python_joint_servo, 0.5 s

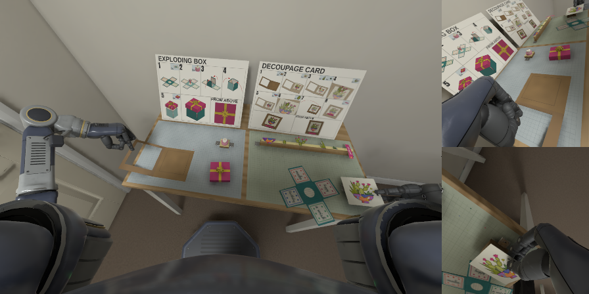R joints 96 68 -70 46 83 -111 49, 261 -566 50, 14 92 -36, -6 -36 -93, 0, tips 15 40 125, 23 53 125, 6 53 126, -10 41 62, -21 40 56. L joints 76 54 -56 78 96 -101 -52, 418 348 105, -15 -29 -94, -57 80 -16, 0, tips 21 -44 80, 17 -48 124, 6 -44 74, -10 -40 66, -22 -38 60. Torso joints 532. Base. Head 0 56. Camera 103 -1 581, 56 0 -83, 0 -100 0
right.servo_j([1.675, 1.183, -1.214, 0.797, 1.454, -1.929, 0.851])
right.gripper.move(0.000)
right.move_thumb(0.015, 0.040, 0.125)
right.move_index(0.023, 0.053, 0.125)
right.move_middle(0.006, 0.053, 0.126)
right.move_ring(-0.010, 0.041, 0.062)
right.move_little(-0.021, 0.040, 0.056)
left.servo_j([1.320, 0.949, -0.983, 1.365, 1.672, -1.771, -0.909])
left.gripper.move(0.000)
left.move_thumb(0.021, -0.044, 0.080)
left.move_index(0.017, -0.048, 0.124)
left.move_middle(0.006, -0.044, 0.074)
left.move_ring(-0.010, -0.040, 0.066)
left.move_little(-0.022, -0.038, 0.060)
torso.move(0.532)
base.move(0.000, 0.000, 0.000)
head.move(0.000, 0.977)

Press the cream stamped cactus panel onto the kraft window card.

right.servo_j([1.797, 1.191, -1.279, 1.153, 1.599, -1.949, 1.121])
right.move_thumb(0.015, 0.046, 0.123)
right.move_index(0.023, 0.050, 0.124)
right.move_middle(0.006, 0.050, 0.124)
right.move_ring(-0.010, 0.040, 0.062)
left.servo_j([1.320, 0.867, -1.053, 1.455, 1.620, -1.685, -0.872])
left.move_thumb(0.021, -0.044, 0.081)
torso.move(0.531)
